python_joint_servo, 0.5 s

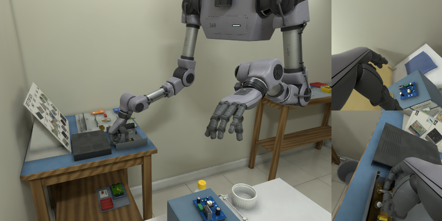R joints 2 3 75 -1 -54 34, 440 -290 6, -16 27 -95, 84 -46 -27, 0, tips 15 34 107, 21 50 108, 5 43 69, -11 41 62, -27 39 55. L joints -15 10 132 0 -60 0, 437 314 293, 35 14 -93, -94 10 -34, 96, tips 15 12 123, 26 -105 124, 5 -106 125, -16 -106 122, -40 -102 103. Torso joints 639. Base. Camera 915 654 566, -59 -73 -34, -78 62 1
right.servo_j([0.029, 0.046, 1.312, -0.024, -0.947, 0.593])
right.gripper.move(0.000)
right.move_thumb(0.015, 0.034, 0.107)
right.move_index(0.021, 0.050, 0.108)
right.move_middle(0.005, 0.043, 0.069)
right.move_ring(-0.011, 0.041, 0.062)
right.move_little(-0.027, 0.039, 0.055)
left.servo_j([-0.262, 0.173, 2.305, 0.000, -1.046, -0.001])
left.gripper.move(0.096)
left.move_thumb(0.015, 0.012, 0.123)
left.move_index(0.026, -0.105, 0.124)
left.move_middle(0.005, -0.106, 0.125)
left.move_ring(-0.016, -0.106, 0.122)
left.move_little(-0.040, -0.102, 0.103)
torso.move(0.639)
base.move(0.000, 0.000, 0.000)

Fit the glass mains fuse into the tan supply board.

right.servo_j([0.015, 0.047, 1.365, -0.026, -0.985, 0.596])
right.gripper.move(0.005)
right.move_thumb(0.015, 0.029, 0.107)
right.move_index(0.021, 0.055, 0.108)
right.move_ring(-0.012, 0.041, 0.061)
